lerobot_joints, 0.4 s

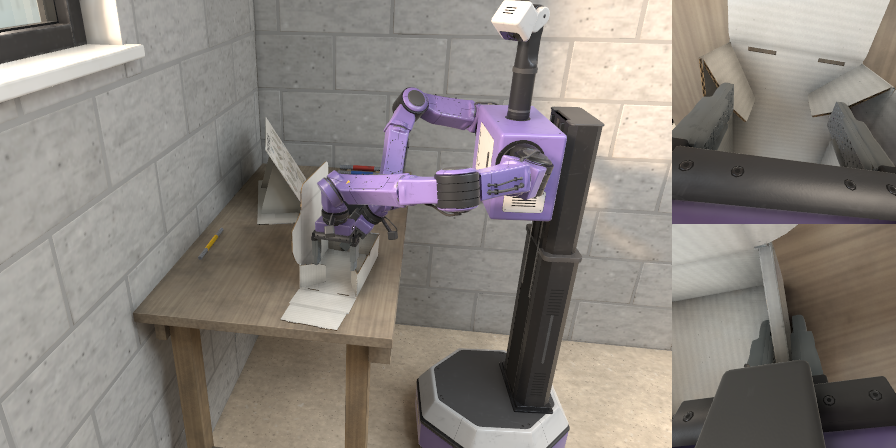R joints 108 -12 50 86 -84 -72 138, 520 61 28, 56 -14 -82, -23 -97 1, 17. L joints 102 50 66 91 -55 -91 -40, 541 271 81, -1 0 -100, 96 -26 -1, 92. Torso joints 718. Base. Camera 456 1559 801, 6 -90 -43, -100 -7 0
{"right_j1.pos": 107.9, "right_j2.pos": -11.6, "right_j3.pos": 49.7, "right_j4.pos": 86.2, "right_j5.pos": -84.0, "right_j6.pos": -72.4, "right_j7.pos": 138.2, "right_grip.pos": 19, "left_j1.pos": 102.5, "left_j2.pos": 50.2, "left_j3.pos": 66.0, "left_j4.pos": 91.3, "left_j5.pos": -54.7, "left_j6.pos": -91.0, "left_j7.pos": -39.9, "left_grip.pos": 98, "t1.pos": 718.3, "forward.pos": 0.0, "left.pos": 0.0, "turn_left.pos": 0.0}

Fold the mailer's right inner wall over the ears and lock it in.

{"right_j1.pos": 106.5, "right_j2.pos": -12.9, "right_j3.pos": 48.6, "right_j4.pos": 85.3, "right_j5.pos": -85.8, "right_j6.pos": -73.0, "right_j7.pos": 140.1, "right_grip.pos": 19, "left_j1.pos": 106.1, "left_j2.pos": 51.1, "left_j3.pos": 64.5, "left_j4.pos": 89.5, "left_j5.pos": -51.1, "left_j6.pos": -93.5, "left_j7.pos": -32.7, "left_grip.pos": 98, "t1.pos": 717.0, "forward.pos": 0.0, "left.pos": 0.0, "turn_left.pos": 0.0}
